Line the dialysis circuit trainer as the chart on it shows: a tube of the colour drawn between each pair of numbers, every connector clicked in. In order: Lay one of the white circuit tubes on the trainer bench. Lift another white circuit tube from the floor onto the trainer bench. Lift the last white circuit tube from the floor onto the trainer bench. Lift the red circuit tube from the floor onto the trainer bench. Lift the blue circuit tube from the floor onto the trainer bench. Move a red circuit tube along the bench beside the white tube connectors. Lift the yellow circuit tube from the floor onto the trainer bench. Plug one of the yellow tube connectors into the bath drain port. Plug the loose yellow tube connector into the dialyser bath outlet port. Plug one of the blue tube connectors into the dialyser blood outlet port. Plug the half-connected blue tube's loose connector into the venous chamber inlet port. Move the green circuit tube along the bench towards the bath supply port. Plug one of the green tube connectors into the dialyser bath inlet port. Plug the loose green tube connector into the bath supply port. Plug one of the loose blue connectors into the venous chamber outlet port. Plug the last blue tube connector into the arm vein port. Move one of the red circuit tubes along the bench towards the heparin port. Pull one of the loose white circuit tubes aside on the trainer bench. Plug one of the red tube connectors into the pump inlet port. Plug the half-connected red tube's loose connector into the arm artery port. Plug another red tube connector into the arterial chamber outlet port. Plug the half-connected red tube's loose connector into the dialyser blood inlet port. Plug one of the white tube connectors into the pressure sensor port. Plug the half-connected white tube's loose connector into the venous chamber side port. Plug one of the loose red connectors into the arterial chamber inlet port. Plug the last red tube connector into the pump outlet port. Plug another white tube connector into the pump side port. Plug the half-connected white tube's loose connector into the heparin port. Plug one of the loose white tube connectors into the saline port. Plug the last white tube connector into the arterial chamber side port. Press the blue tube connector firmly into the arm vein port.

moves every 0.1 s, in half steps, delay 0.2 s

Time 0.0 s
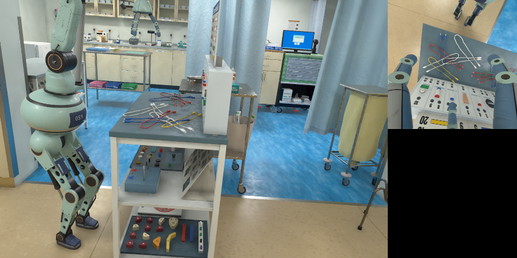C519 R437510625499600500525500597142t500418647i571541647m429541647e353463641

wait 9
Rt500501500i499500500m501500500
Rt500512500i490494500m510494500
hold
Rt500511500i491495500m509495500
Rt500507499i491495499m509495499
Rt500506500i491495500m509495500
Rt500505500i491495500m509495500
Rt500506500i490494500m510494500
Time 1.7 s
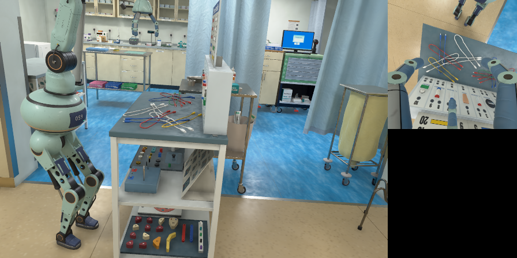C519 R437510625499600500525500597116t500433647i557533647m443533647e353463641

Rt500507500i490494500m510494500
Rt500508500i490494500m510494500
Rt500508500i490494499m510494499
Rt500508500i490494495m510494495
Rt500508500i490494491m510494491
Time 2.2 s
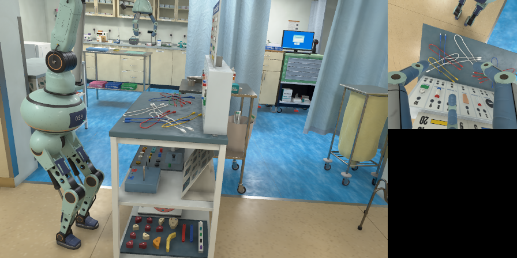C519 R437510625499600500525500597088t500443647i543525647m457525647e353463641

Rt500508500i489494487m511494487
Rt500511495i490494490m510494490
Rt500512491i491495494m509495494
Rt500512488i491495498m509495498
Rt500513490i490494499m510494499
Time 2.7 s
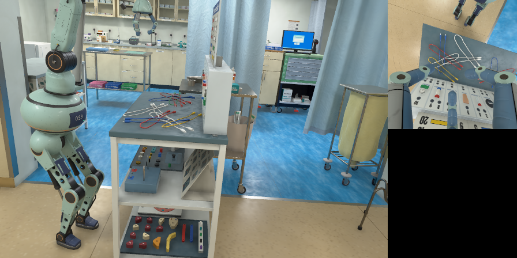C519 R437510625499600500525500597054t500457645i527515634m473515634e353463641

Ri495497500m505497500
Rt500507497i496497500m504497500
Rt500505499i498499500m502499500
Rt500505500
Rt500505500
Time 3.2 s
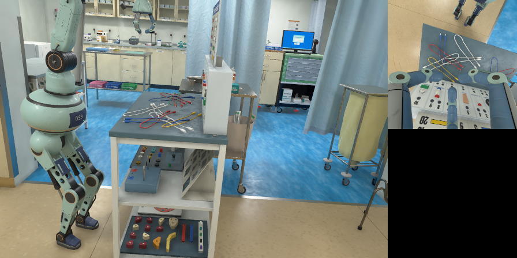C519 R437510625499600500525500597029t500473633i517510633m483510633e353463641

Rt500502500
Rt500506497i493496496m507496496
Rt500504500i499500500m501500500
Rt500505498i494496496m506496496
Rt500499502i503501502m497501502
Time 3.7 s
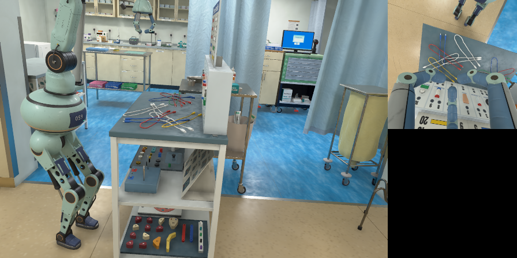C519 R437510625499600500525500597018t500480631i514508631m486508631e353463641

Rt500500501i503502502m497502502
hold
hold
hold
B500504505
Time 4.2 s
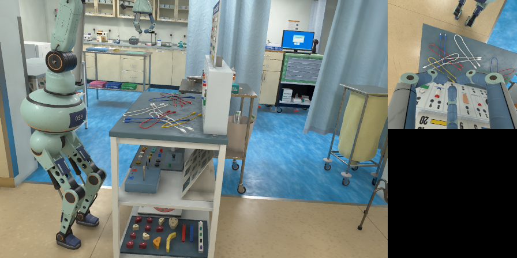C519 R437510625499600500525500597020t500482632i516509633m484509633e353463641

B500511512
B499519520
B499525526
B498529532
B498532535
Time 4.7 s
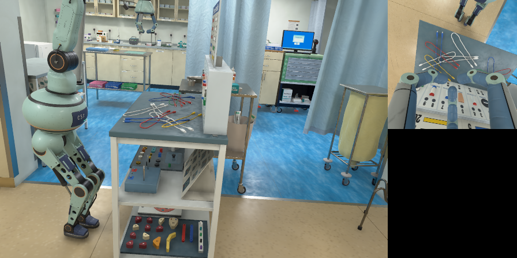C519 R439510637499600500520500598021t500482632i516509633m484509633e355463649

B498534537
B498533535
B498530533
B499527530
B499522525
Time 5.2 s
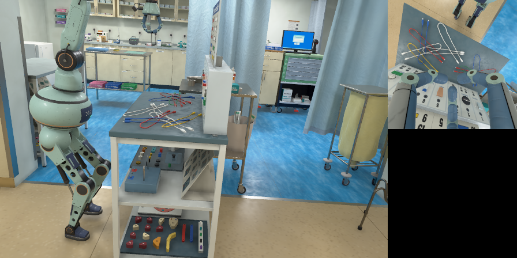C519 R442510669499600500507500600021t500482632i516509633m484509633e357463669

B499516518
B499509510
hold
hold
hold
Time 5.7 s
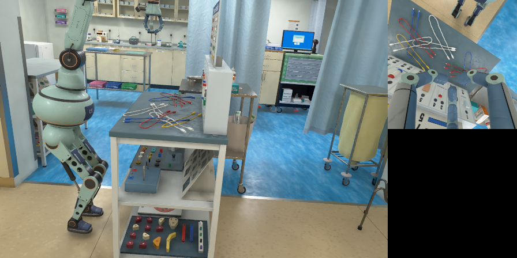C519 R442510683499600500501500600021t500482632i516509633m484509633e357463678

hold
hold
hold
hold
R501510491
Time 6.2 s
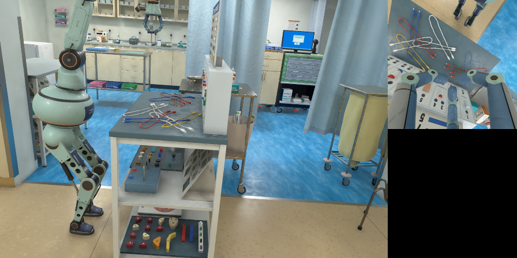C519 R442510682499600500501500600021t500482632i516509633m484509633e357463677

R504524481
R506542470500504500500
R509562460500510500500
R510580451500516500500
R512592445500522500500
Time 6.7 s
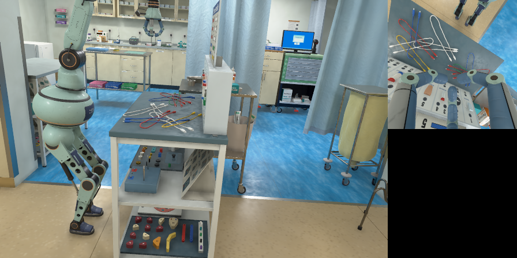C519 R443519676499600500505500600021t500482632i516509633m484509633e357463677

R512598442498528499500
R512600442498532499500
R511602444498536499500
R512600445498538499500
R511598446498538499500
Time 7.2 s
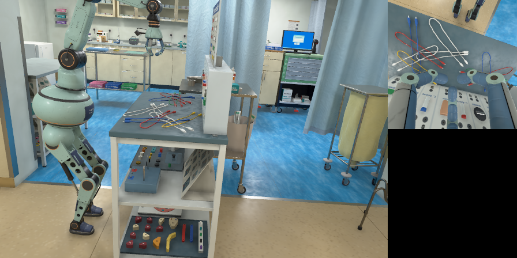C519 R447546661499600500531500595021t500482632i516509633m484509633e363465674

R512600445498538499500
R511600446498538499500
R511602446500538497500
R510602448500536497500
R510602448498534499500
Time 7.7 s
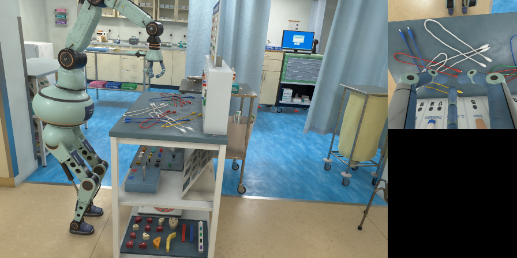C519 R449570648499600500559500580021t500482632i516509633m484509633e373469669

R510600451498530499500
R510596455500526500500
R508586464500520500500
R507568473498514499500
R503552482
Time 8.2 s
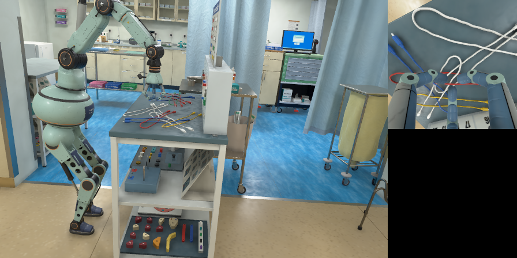C519 R452599634499600501581500559021t500482632i516509633m484509633e390482659

R501536491
R501518498
R500506500
hold
hold
